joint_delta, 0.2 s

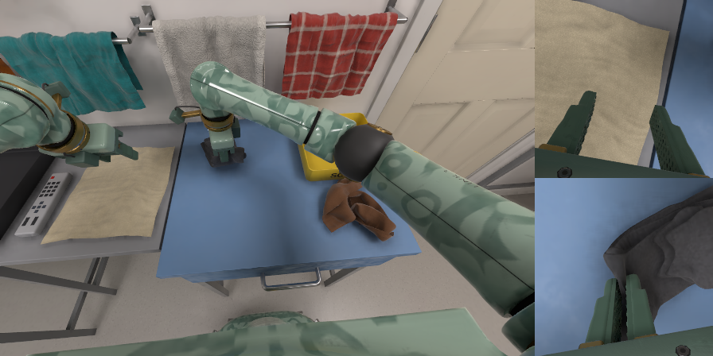R joints 79 -6 -68 64 97 -117 2, 545 79 866, 7 8 -99, 98 17 8, 7. L joints 69 66 -57 123 92 -101 84, 511 307 926, 43 0 -90, 1 -100 0, 52. Torso joints 259. Base. Head -5 55. Camera 172 -6 1282, 57 -5 -82, -9 -100 0

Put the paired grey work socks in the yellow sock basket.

R510492509484467525455501 L499500500500500501499500 B500500500
